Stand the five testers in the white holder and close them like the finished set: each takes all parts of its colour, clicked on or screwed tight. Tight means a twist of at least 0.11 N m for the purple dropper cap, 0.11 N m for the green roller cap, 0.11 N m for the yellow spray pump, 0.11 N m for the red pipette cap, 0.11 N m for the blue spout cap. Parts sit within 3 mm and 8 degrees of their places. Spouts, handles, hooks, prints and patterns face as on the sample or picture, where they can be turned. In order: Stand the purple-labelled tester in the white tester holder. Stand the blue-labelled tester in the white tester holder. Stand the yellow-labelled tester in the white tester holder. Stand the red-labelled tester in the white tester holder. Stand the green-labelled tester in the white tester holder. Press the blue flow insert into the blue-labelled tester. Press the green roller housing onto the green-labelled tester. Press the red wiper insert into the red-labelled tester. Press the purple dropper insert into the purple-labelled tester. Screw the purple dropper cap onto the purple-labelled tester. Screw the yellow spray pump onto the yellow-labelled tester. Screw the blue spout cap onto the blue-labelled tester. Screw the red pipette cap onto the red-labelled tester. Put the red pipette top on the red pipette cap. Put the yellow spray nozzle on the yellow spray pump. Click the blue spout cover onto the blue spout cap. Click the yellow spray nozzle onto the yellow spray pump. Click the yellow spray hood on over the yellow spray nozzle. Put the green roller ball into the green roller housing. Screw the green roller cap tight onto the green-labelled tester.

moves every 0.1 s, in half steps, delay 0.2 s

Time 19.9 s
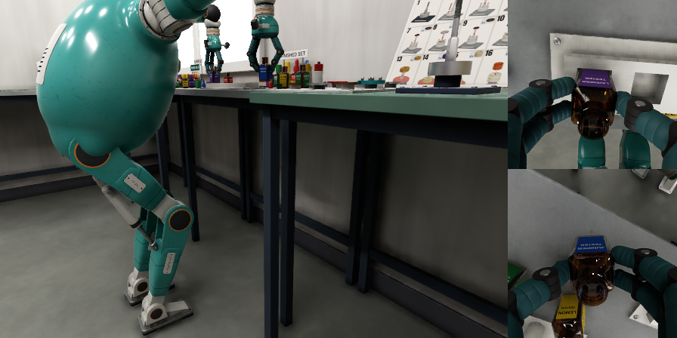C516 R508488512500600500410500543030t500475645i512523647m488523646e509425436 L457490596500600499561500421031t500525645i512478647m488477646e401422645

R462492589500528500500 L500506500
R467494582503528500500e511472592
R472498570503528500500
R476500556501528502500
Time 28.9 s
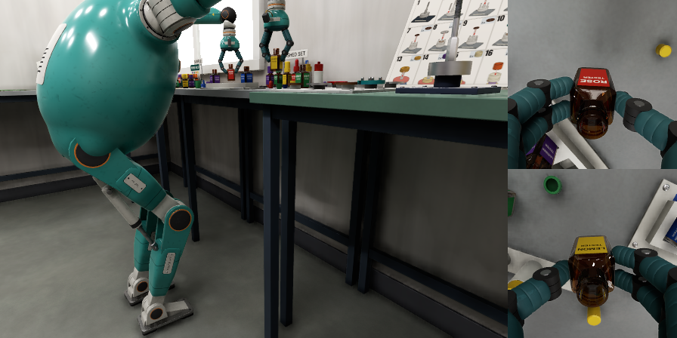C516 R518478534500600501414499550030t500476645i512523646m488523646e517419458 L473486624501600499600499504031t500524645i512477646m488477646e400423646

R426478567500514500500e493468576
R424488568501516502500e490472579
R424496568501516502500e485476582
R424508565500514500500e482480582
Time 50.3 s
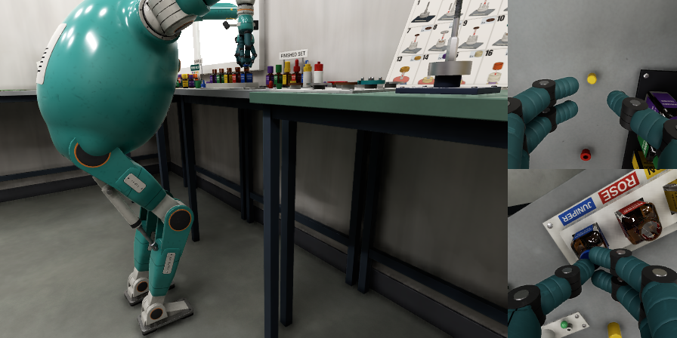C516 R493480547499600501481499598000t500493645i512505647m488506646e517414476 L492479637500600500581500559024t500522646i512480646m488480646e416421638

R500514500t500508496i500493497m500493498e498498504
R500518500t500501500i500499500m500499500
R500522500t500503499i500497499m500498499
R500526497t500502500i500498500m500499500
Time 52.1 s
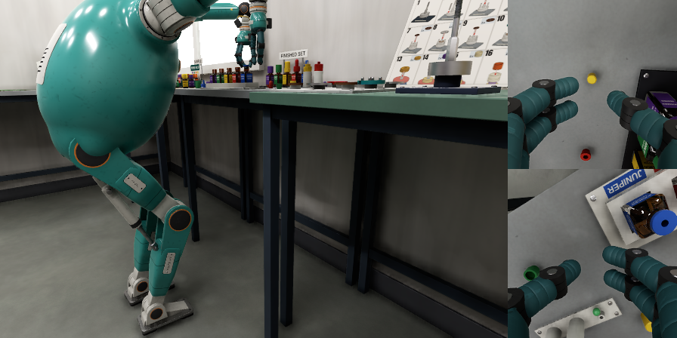C516 R506482531499600501481499598021t500480645i512518647m488518647e516418456 L492479637500600500581500559024t500522646i512480646m488480646e416421638

R541538446
R534532456
R526524468
R518516478499500498500
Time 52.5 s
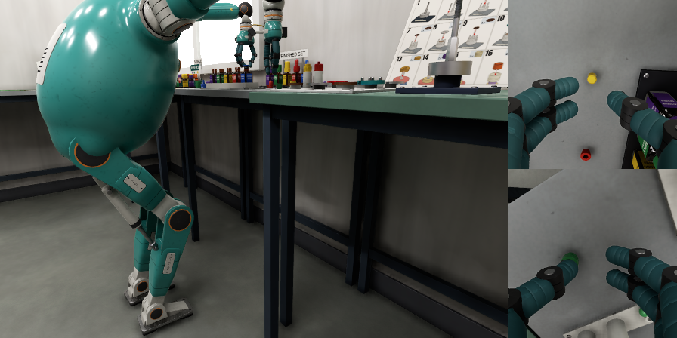C516 R517491517499600501481499598024t500479645i512520647m488520647e513425442 L492479637500600500581500559024t500522646i512480646m488480646e416421638

R508508488
hold
hold
hold
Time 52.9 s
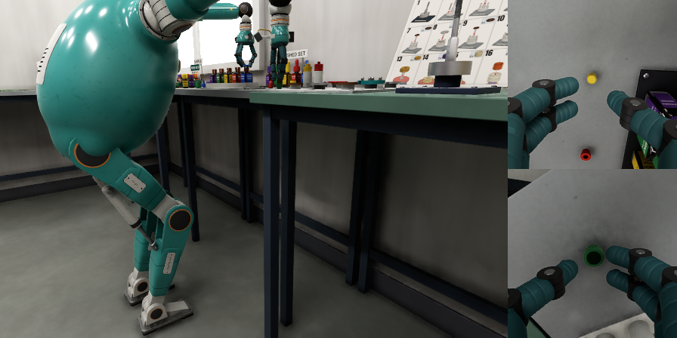C516 R521495511500600500481499598024t500479645i512520647m488520647e511427437 L492479637500600500581500559024t500522646i512480646m488480646e416421638

R500512503
R500524503
R500526500
R500520500t500504500i500495500m500495500
R500514500t500505500i500494500
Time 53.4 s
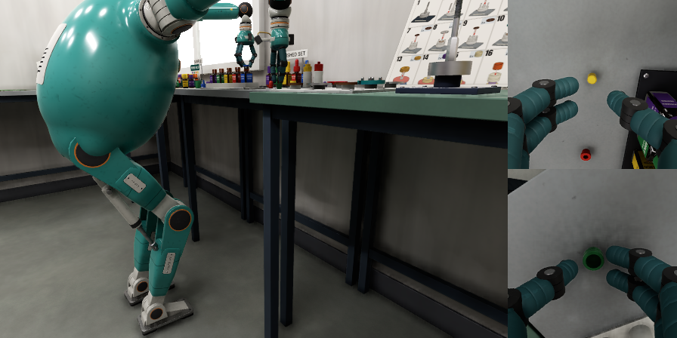C516 R521498512500600500481500598024t500479645i512520647m488520647e511428438 L492479637500600500581500559024t500522646i512480646m488480646e416421638

R500508500m500495500
Rt500505500i500494500m500494500
Rt500505500i500494500m500495500
Rt500499500i500499500m500494500
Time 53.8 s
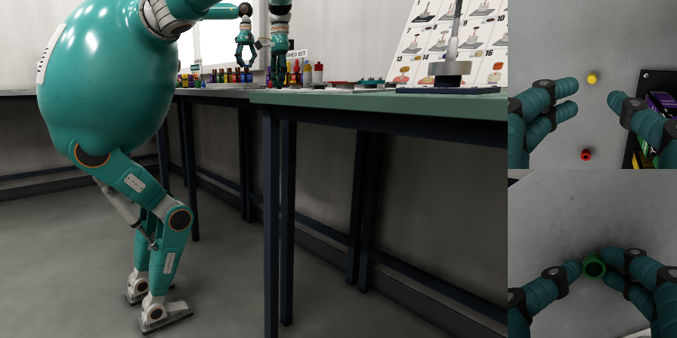C516 R521501512500600500481500598015t500483645i512515647m488516647e512428438 L492479637500600500581500559024t500522646i512480646m488480646e416421638

R500498500t500503498i500496498m500497498
R498486501t500509496i500493496m500494497
R497468505t500513495i500491496m500494497
R488450517t500510497i500494498m500495498
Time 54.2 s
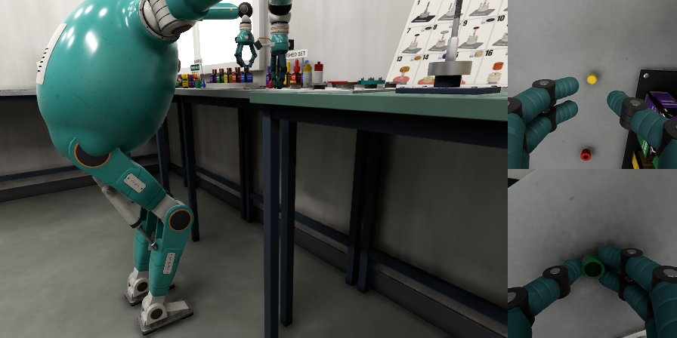C516 R521501512500600500481500598013t500483646i512513647m488512647e512428438 L492479637500600500581500559024t500522646i512480646m488480646e416421638

R476440533t500509497i500493498
R462440552e513468544
R451444566i500492497m500494498
R443452576t500509496
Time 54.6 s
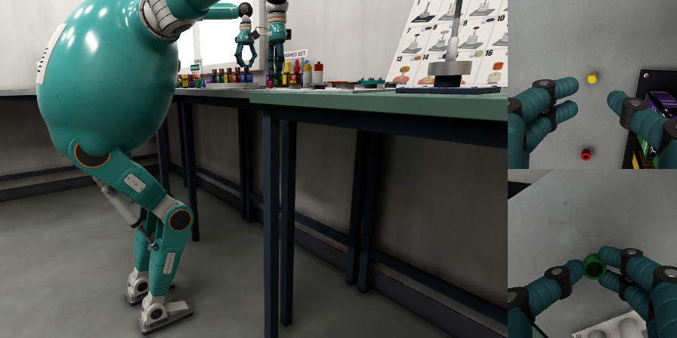C516 R518491515500600501481499598010t500485645i512513647m488512646e512426440 L492479637500600500581500559024t500522646i512480646m488480646e416421638

R440462578
R441470580t500510496i500491496m500493497e510464588
R440474581e504464593
R437478584e499468597
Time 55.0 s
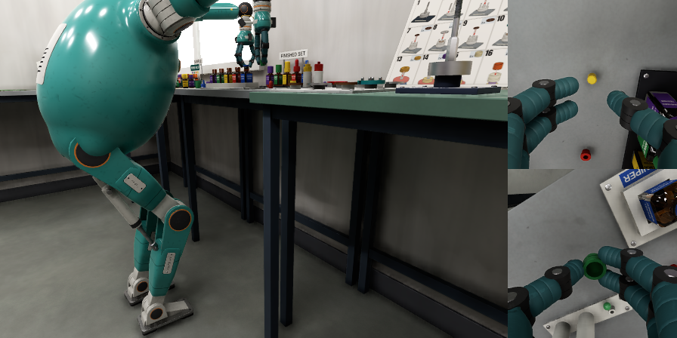C516 R506480531500600500481500598010t500485645i512513647m488512647e516418457 L492479637500600500581500559024t500522646i512480646m488480646e416421638

R437482584e494472596
R440486584t500510496e487476597
R438488585i500490496m500493497e479478597
R438492585e475484599
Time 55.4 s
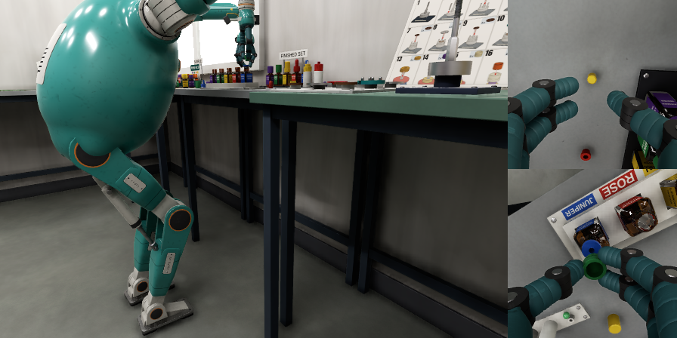C516 R492475549500600500481500598010t500485645i512513647m488512646e516411478 L492479637500600500581500559024t500522646i512480646m488480646e416421638

R437494584t500511495m500492497e470488595
R440500578e467494589
R446506573e465498581
R454512564i500489496e468502568
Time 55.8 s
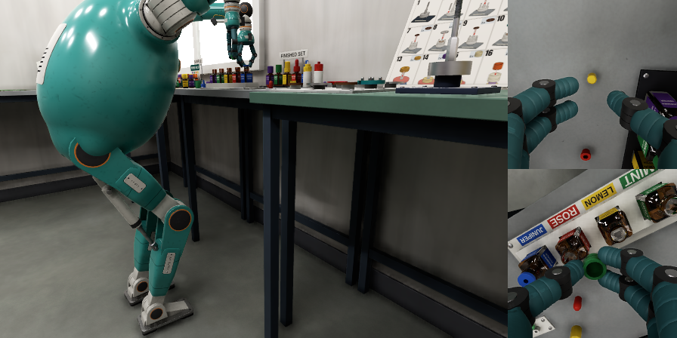C516 R478473568500600500481500598010t500485645i512513647m488512646e510407500 L492479637500600500581500559024t500522646i512480646m488480646e416421638

R463516549
R476518533
R487520519
R495514507 L500500500
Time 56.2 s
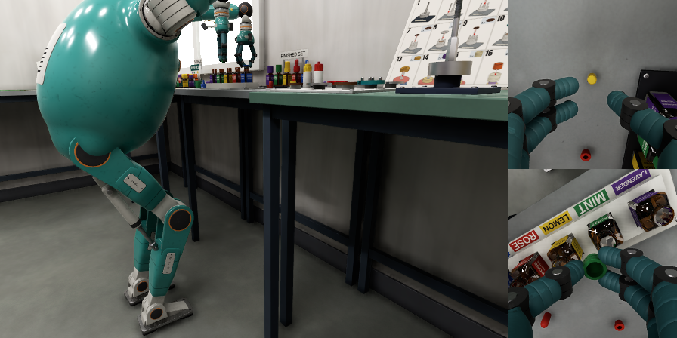C516 R468475582500600500481500598009t500486645i512513647m488512646e503407516 L491479637500600500581500559024t500522646i512480646m488480646e416421638

hold
R500500500
hold
hold
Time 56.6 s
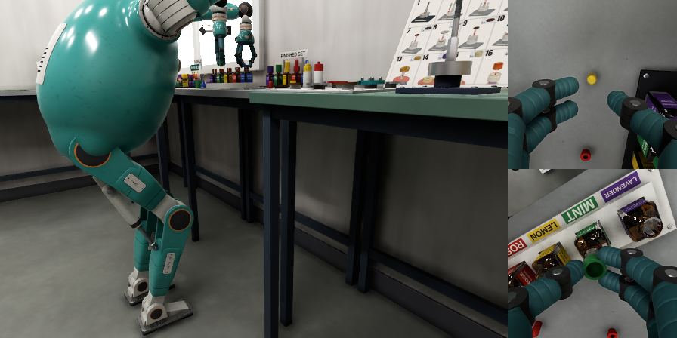C516 R466478584500600500481500598009t500486645i512513647m488512646e502409519 L492479637500600500581500559024t500522646i512480646m488480646e416421638

R500504500
R499510498
R499514498
R500516500
R500512500
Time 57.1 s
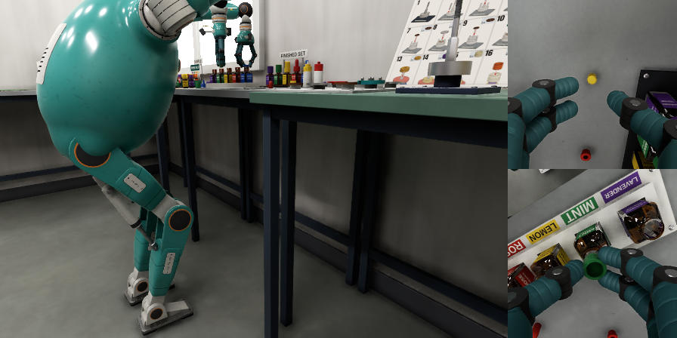C516 R466480584499600500481500598009t500486645i512513647m488512646e502409519 L491479637500600500581500559024t500522646i512480646m488480646e416421638

R500506500
hold
R500502500
hold
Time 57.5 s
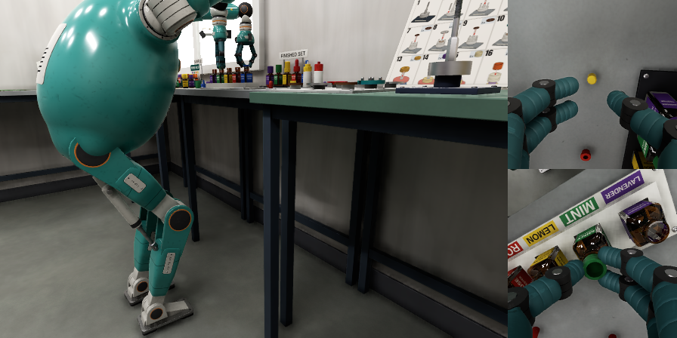C516 R466482584500600500481500598009t500486645i512513647m488512646e503410519 L491479637500600500581500559024t500522646i512480646m488480646e416421638

hold
Rt500508497i500492497m500494498
R500502500t500503499i500497499m500498499
Rt500499500i500501500m500501500
Rt500498500i500502500m500502500
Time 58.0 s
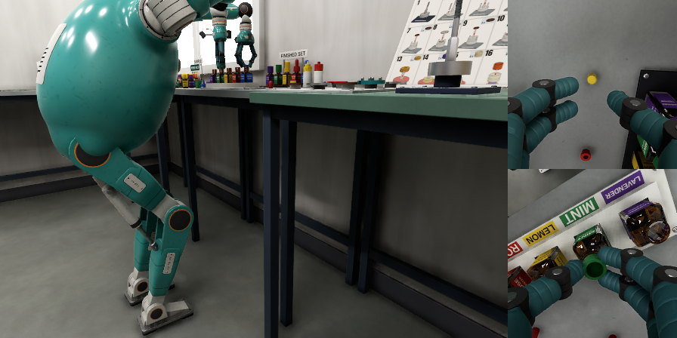C516 R466482584500600500481500598010t500485645i512513647m488512646e503410519 L491479637500600500581500559024t500522646i512480646m488480646e416421638

Rt500497500i500503500m500503500
Ri500503500m500503500
hold
R500498500i500503500m500503500
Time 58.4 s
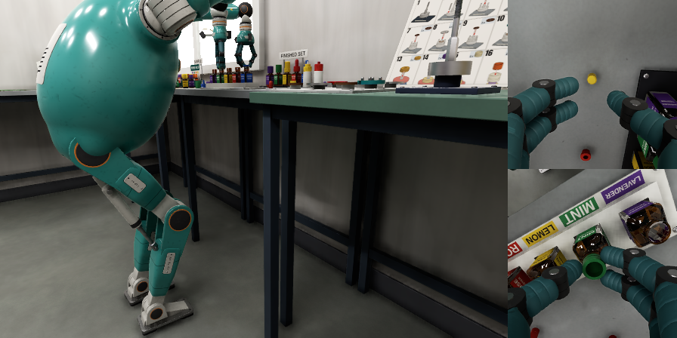C516 R466482584500600500481500598015t500482645i512515647m488515646e503411520 L491479637500600500581500559024t500522646i512480646m488480646e416421638

R500486500
R500474500t500503500i500495500m500496500
R500478503t500504500
R499490506
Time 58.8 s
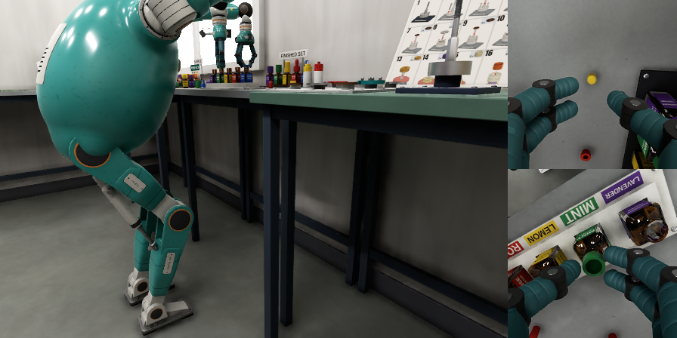C516 R466480584499600500481500598019t500481645i512518647m488518646e503410519 L492479637500600500581500559024t500522646i512480646m488480646e416421638

R498500504t500504500i500494499m500495500
Rt500504500i500494499m500495500
R500502500t500504500i500494500m500495500
Rt500504500i500495500m500495500
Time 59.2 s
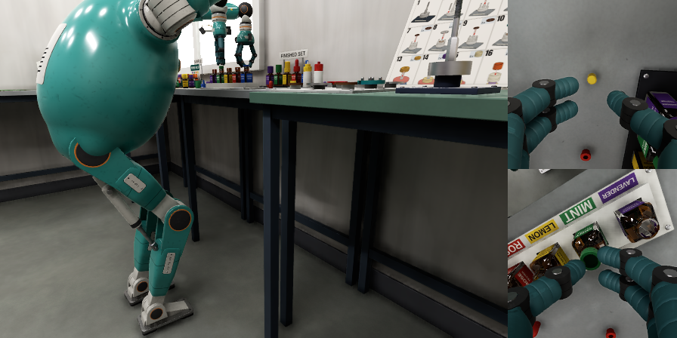C516 R466478585499600500481500598008t500486645i512511647m488512647e502409519 L491479637500600500581500559024t500522646i512480646m488480646e416421638

Rt500504500i500496500m500495500
Rt500504500i500497500m500496500
Rt500504500i500498500m500497500
R500502500t500501499m500498499
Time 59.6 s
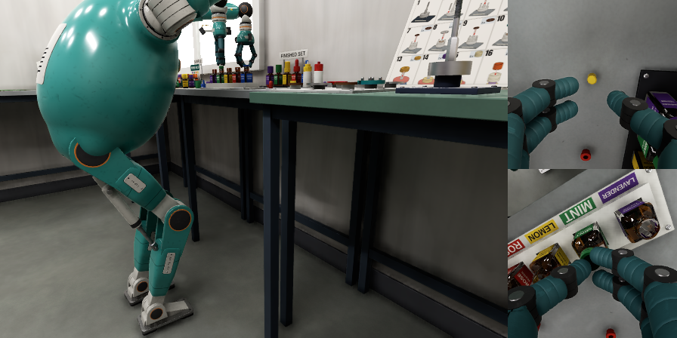C516 R466478585500600500481500598000t500491645i512506647m488506647e502409519 L491479637500600500581500559024t500522646i512480646m488480646e416421638

R500508500t500505498i500495498m500495498e498500501
R500516500t500509495i500491496m500491496e498500501
R502518499t500512495i500490496m500490496
R500522497
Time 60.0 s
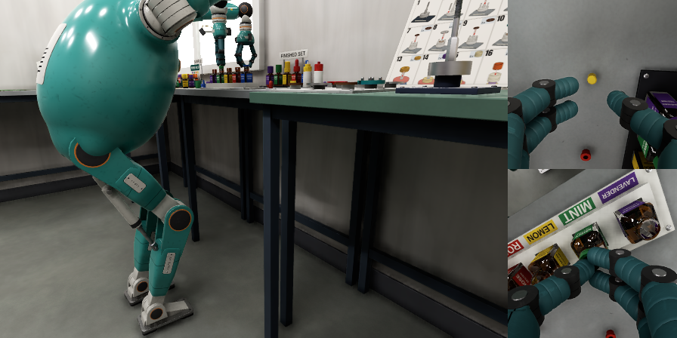C516 R466479585499600501481499598000t500494644i512503646m488503646e502409520 L491479637500600500581500559024t500522646i512480646m488480646e416421638

R502524496m500493497
R501526494
R502528493
R502526493i500494498m500494498
hold
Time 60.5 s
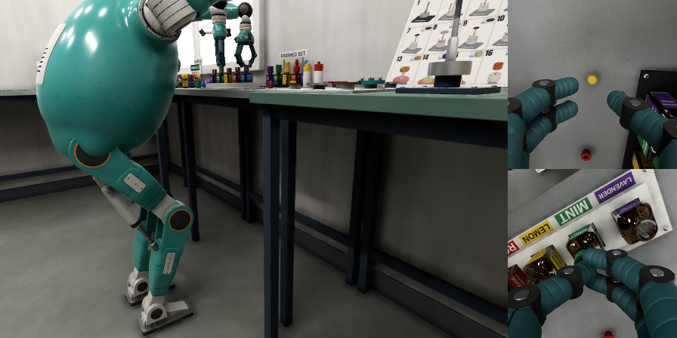C516 R465480586500600502481498598000t500495644i512500644m488500644e502409520 L491479637500600500581500559024t500522646i512480646m488480646e416421638

Rt500504498i500499500m500499500
R502524493t500501500i500501502m500502502
R502508493t500499500i500502502
R506492492i500502502m500502502
R532482482t500496500i500505501m500505501
R558476470t500490501i500512501m500512501e526492453 L502500499
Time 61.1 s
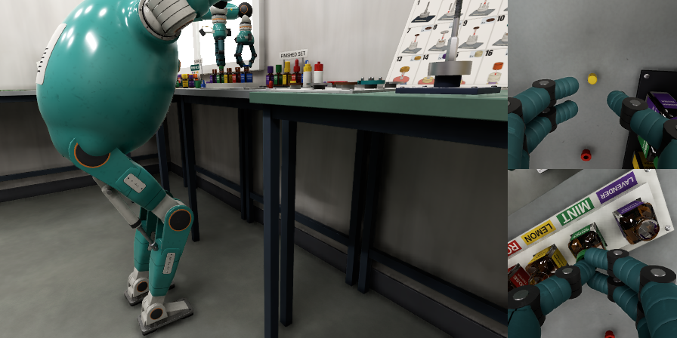C516 R466480585499600501481499598000t500494645i512502645m488502645e502410520 L491479637500600500581500559024t500522646i512480646m488480646e416421638

R581482459t500486501i500517501m500517501e534498438 L508504488
R592490455e539508431 L518512478
R598500452e538514430 L528520464
R600502451e534514431 L534522454
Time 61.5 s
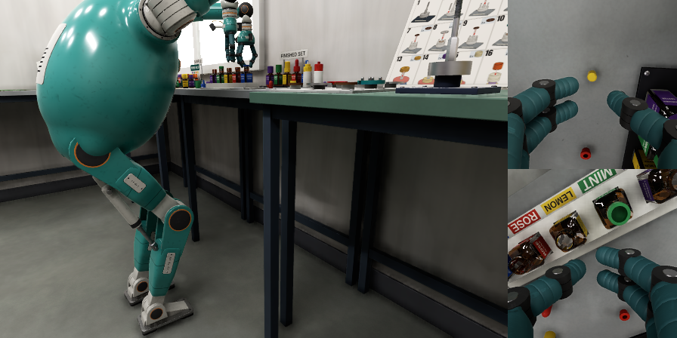C516 R480476578500600501481499598013t500483645i512514647m488514647e507409510 L493480636500600500581500559024t500522646i512480646m488480646e417421637

R600504451e529518435 L541528440
R598504452e524518438 L548532432
R598508452e521520444 L551536430
R597508454e516518448 L551532430
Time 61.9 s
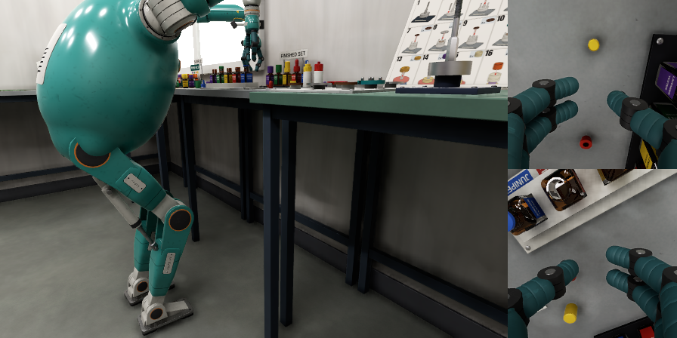C516 R501476568499600501481499598023t500479646i512520647m488520647e515412495 L501485624500600500581500559024t500522646i512480646m488480646e424423633

R597510454e515522452 L546532433
R598512452e512522459 L541528440
R598514452e510520465 L534524451
R597516454e509520470 L529518460
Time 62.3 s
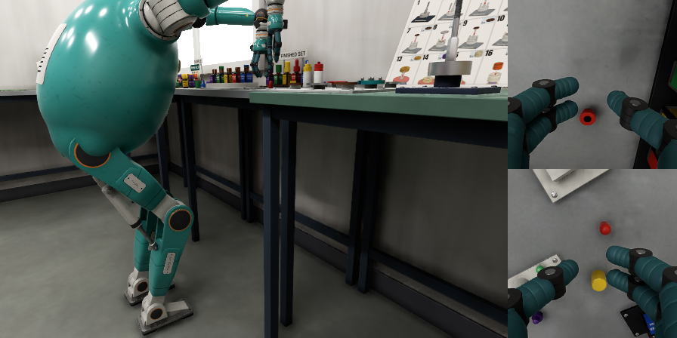C516 R523478557499600500481499598023t500479646i512520647m488520647e519417483 L511492609500600500581500559024t500522646i512480646m488480646e436427624

R595518455e508520475 L523514471
R595524455e507522481 L515510480
R591528456e508522488 L507504489
R583532460e509524495
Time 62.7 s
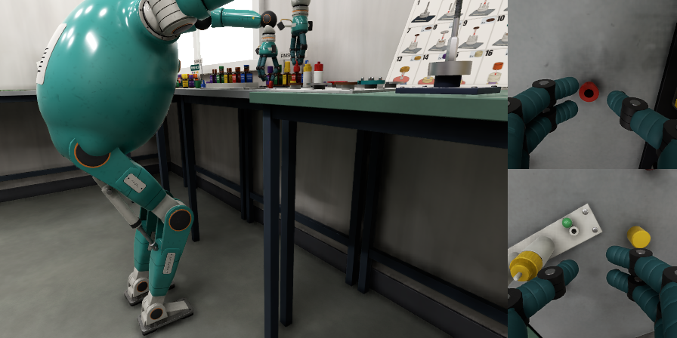C516 R545482547500600500481500598023t500479646i512520647m488520647e521421476 L517496601500600500581500559024t500522646i512480646m488480646e443431616

R568532467e509524498 L500500500
R552536475e507520502
R534532485
R518528493
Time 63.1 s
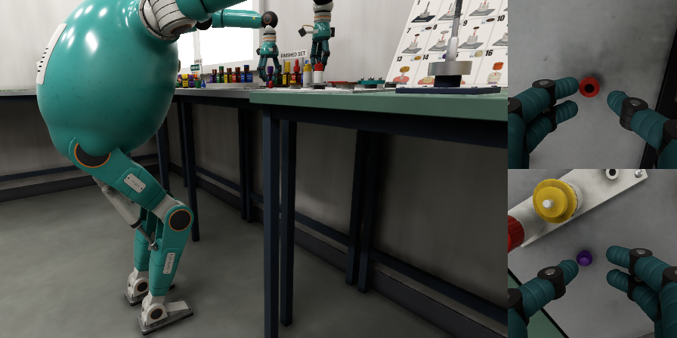C516 R562489539500600500481500598023t500479646i512520647m488520647e523427474 L518496600500600500581499559024t500522646i512480646m488480646e444431615

R506518498
hold
R500500500
hold
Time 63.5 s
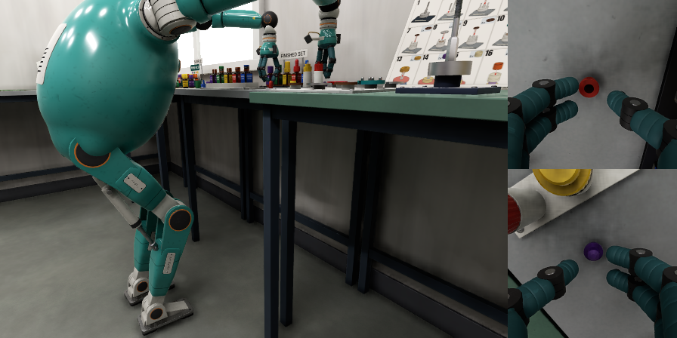C516 R565494537500600500481500598023t500479646i512520647m488520647e523430475 L518496600500600500581499559024t500522646i512480646m488480646e444431615

R500502500 L500502500
R499516498 L499512498
R499532498 L497522500
R500536500 L497524500
R500532500t500504500i500495500m500495500 L500520500t500495500i500504500m500503500
R500520500t500505500 L500514500i500505500m500504500
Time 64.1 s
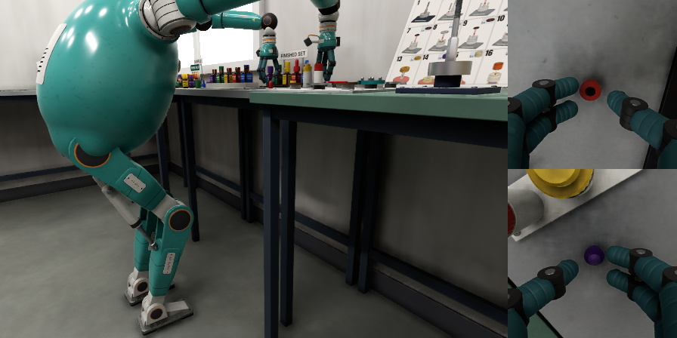C516 R565497537500600500481500598023t500479646i512520647m488520647e524431474 L517499600500600500581499559024t500522646i512480646m488480646e444432616

R500510500t500505500i500495500m500494500 L500508500t500495500
Rt500505500i500494500m500494500 Lt500495500i500505500m500504500
Rt500503500i500494500m500494500 Lt500495500i500505500m500504500
Rt500501499i500499499m500499499 Lt500499500i500505500m500504500
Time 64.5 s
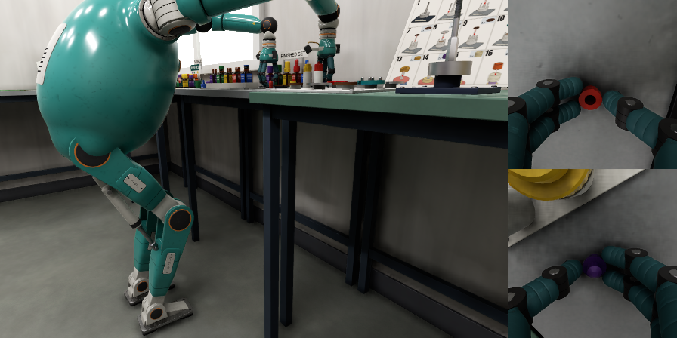C516 R565502537500600500481500598015t500483646i512516647m488516647e524433474 L517502600500600500581499559016t500517646i512484647m488483646e444434616

Rt500506497i500496498m500496498 Lt500497498i500502499m500501499
R500498500t500512495i500493496m500493496 L500498500t500492496i500505497m500505498
R497486503t500514494i500490496m500490496 L496490495t500486494i500507496m500507497
R491472505t500513495 L491478489i500509497m500509497
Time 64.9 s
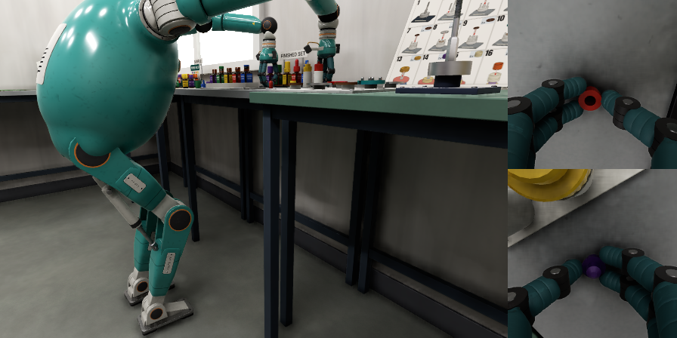C516 R565502537500600500481500598013t500484646i512514647m488513647e524433474 L517502600500600500581499559013t500516646i512487647m488485647e444434616

R476462512 L478468474i500508497
R460456520 L468464459
R445450530e491468505 L457462445i500509497
R436450535e490466510 L449458436
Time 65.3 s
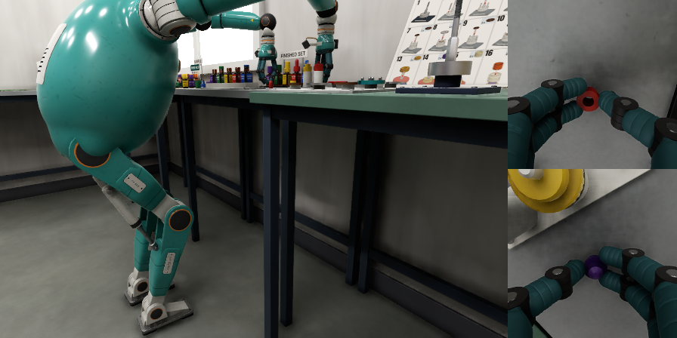C516 R563497538500600500481500598010t500486645i512514646m488513646e524431474 L515498597500600500581499559010t500513645i512487646m488485646e442430617

R433452538e492474512 L447458432
R438460535e491474515 L447460432
R449468529e493480514 L445462431
R458474524e495486512 L445462431m500510496
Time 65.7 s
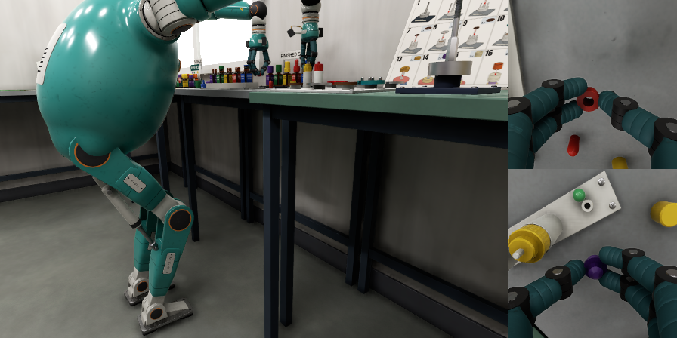C516 R549486546501600500481500598010t500486645i512514646m488513646e522424475 L505489584501600500581499559010t500513645i512487646m488485646e438421618

R467482517e496490511 L449470436
R476488512 L453474440
R488492507 L461480449
R497498503 L468490459
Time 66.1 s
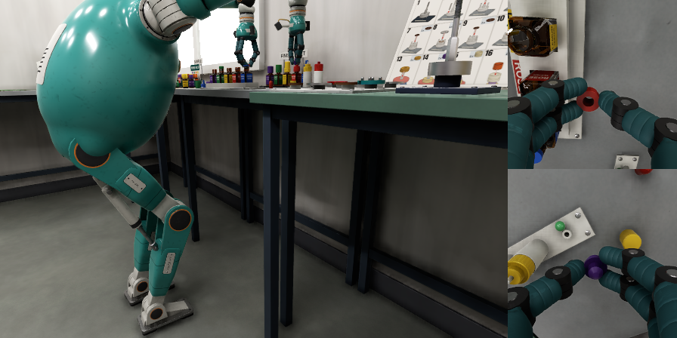C516 R540480551500600500481500598010t500486645i512514646m488513646e520421478 L493481569500600500581499559010t500513645i512487646m488485646e435413616

L477498469
L485504479
L492504491
L499502498
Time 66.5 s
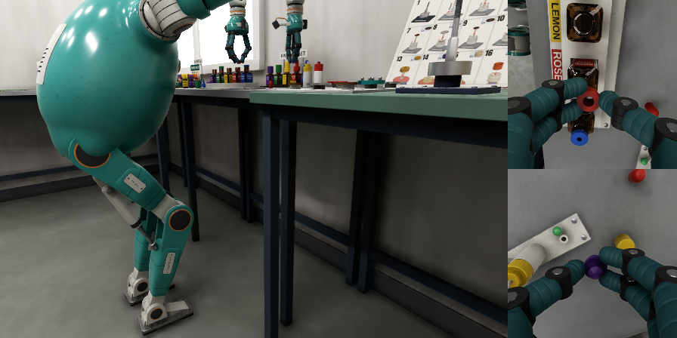C516 R538479552500600500481500598010t500486645i512514646m488513646e520420479 L486479560500600500581500559010t500513645i512487646m488485646e434410614

hold
hold
L501506502
L500512503e500500500
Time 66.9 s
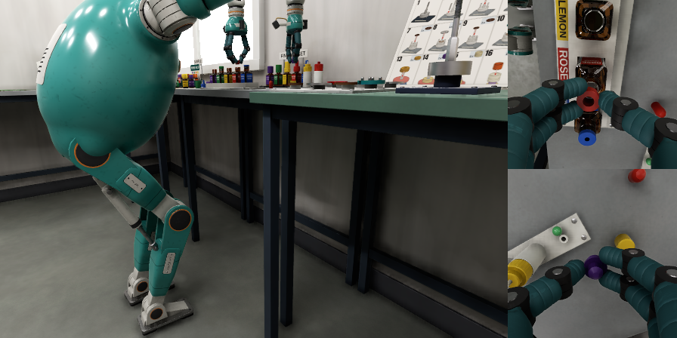C516 R538479552500600500481500598010t500486645i512514646m488513646e520420479 L485479559500600500581500559010t500513645i512487646m488485646e434409614

L500518503e502500499
L501518502
hold
L500504500
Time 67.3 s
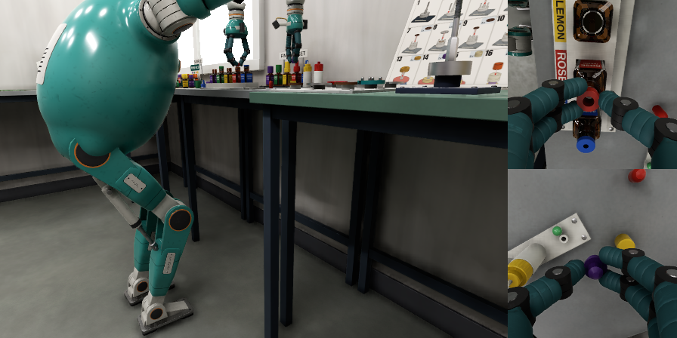C516 R538479552500600500481500598010t500486645i512514646m488513646e520420479 L485482559500600500581500559010t500513645i512487646m488485646e434410614

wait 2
Lt500495498i500504498m500505498
L500502500t500499500i500501500m500501500
Lt500502500i500498500m500498500
Lt500503500i500497500m500497500
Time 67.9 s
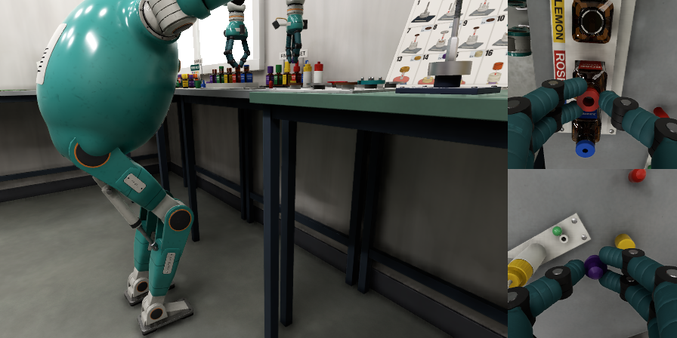C516 R538479552500600500481500598010t500486645i512514646m488513646e520420479 L485483559500600500581500559011t500514645i512487646m488485646e435410614

Li500497500m500497500
hold
Lt500502500i500497500
L500498500m500501500
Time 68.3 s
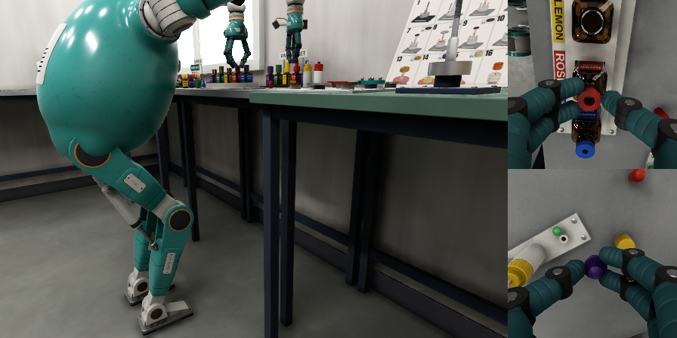C516 R538479552500600500481500598010t500486645i512514646m488513646e520420479 L485483559500600500581500559017t500517645i512484646m488482646e435410614

L500488500t500502500m500501500
L500480500t500496500i500504500m500503500
L497484497m500504500
L495492494i500505500m500504500
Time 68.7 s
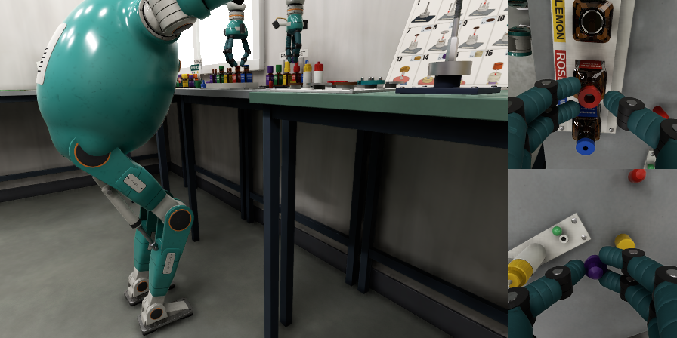C516 R538479552500600500481500598010t500486645i512514646m488513646e520420479 L485481559500600500581500559019t500519645i512482646m488482646e435410614

Lt500496500i500505500m500504500
L499502498t500496500i500505500m500504500
Lt500496500i500505500m500504500
Lt500496500i500505500m500504500
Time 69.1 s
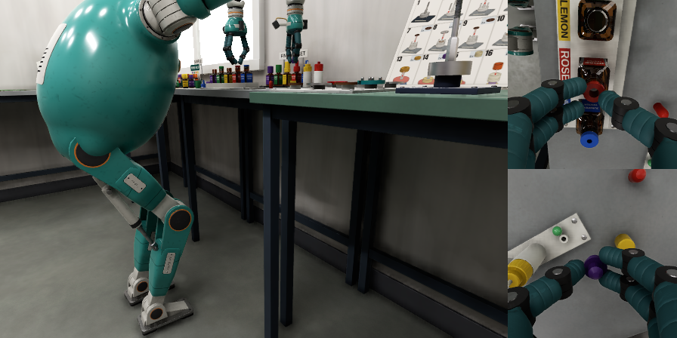C516 R538479552500600500481500598010t500486645i512514646m488513646e520420479 L484480558500600500581500559009t500513645i512488647m488486646e434409613

Lt500496500i500505500m500504500
Lt500496500i500505500m500504500
Lt500496500m500505500
L500502500m500505500
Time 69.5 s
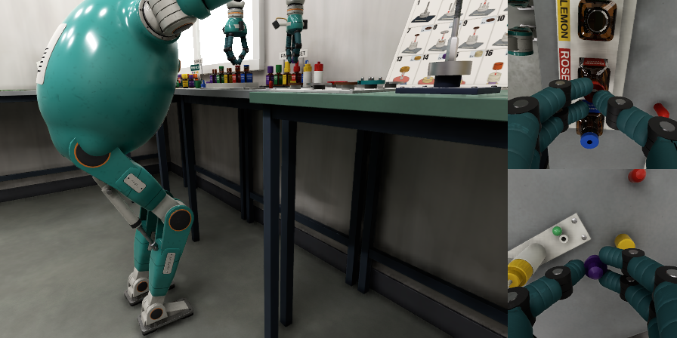C516 R538479552500600500481500598010t500486645i512514646m488513646e520420479 L484480558500600500581500559000t500508645i512493647m488491646e434409613

L500508500t500498499i500502499m500502499
L500514500t500494497i500506497m500504498
L500518500t500490495i500509496m500507496
L500524500t500489495i500510496m500508497
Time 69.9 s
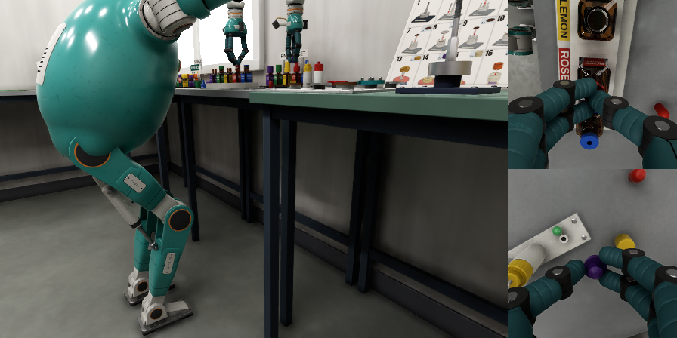C516 R538479552500600500481500598010t500486645i512514646m488513646e520420479 L484481558500600500581500559000t500506645i512496646m488495646e434409613

L498528501t500494498i500506499m500504499
L498528501i500504500m500502500
L498528501i500504499m500503499
Lt500494498i500505499
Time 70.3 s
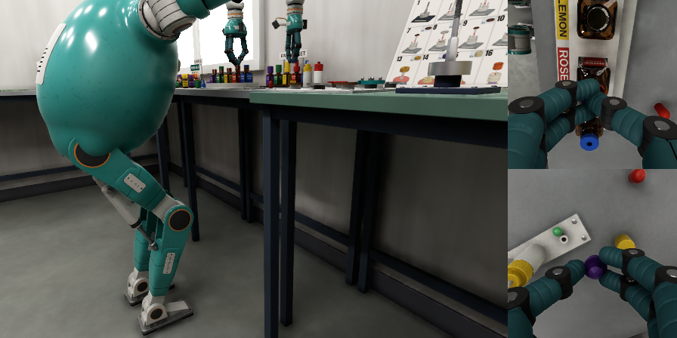C516 R538479552500600500481500598010t500486645i512514646m488513646e520420479 L484481558501600500581499559000t500503644i512498645m488497645e434409613

Lt500493497i500505498m500504498
Lt500492497i500506498
L500526503i500507498m500505498
L498512501t500491496i500507497
L497496505m500506498
L490478526t500498498i500500499m500500499
R497498503 L481464549500498500500t500512501i500488501m500488501
R484494508 L469470572500496500500t500521501i500479501m500480501
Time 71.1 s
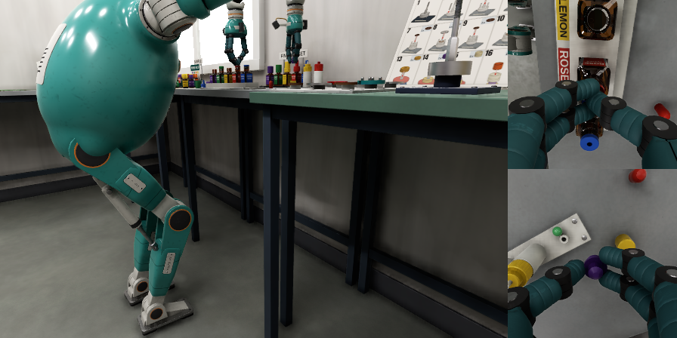C516 R538480552500600500481500598010t500486645i512514646m488513646e520420479 L484481558500600500581500559000t500503644i512498645m488496645e434409613

R470492517 L463486590500496500500t500521502i500480501
R450492528 L462496599500496500500m500487501e430504566
R434492539 L461500600500496500500e428506560
R419492546 L459502598501496502500e428512554
